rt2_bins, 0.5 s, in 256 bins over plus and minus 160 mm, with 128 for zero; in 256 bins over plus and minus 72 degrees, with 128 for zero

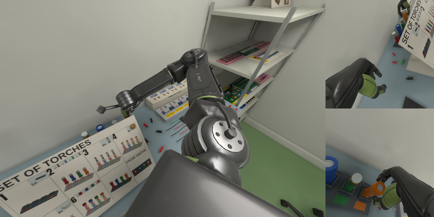R 458 -349 125, -1 0 -100, 82 -57 -1, 42, tips 15 19 124, 24 76 125, 7 75 126, -10 40 66, -22 40 59. L 557 195 232, 0 0 -100, -50 87 0, 13, tips 15 -27 124, 15 -66 125, 7 -44 74, -10 -40 66, -21 -39 60. Base. Head -59 44. Camera 66 -71 618, 37 -62 -70, -86 -51 0

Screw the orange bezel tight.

0 127 129 128 128 128 128 178 128 133 128 128 123 128 128 122 127 128 128 128 128 128 128 128 128 128 128 128 128 222 128 128 128 128 128 128 128 128 128 128 128 128 128 128 128 128 128 128 128 128
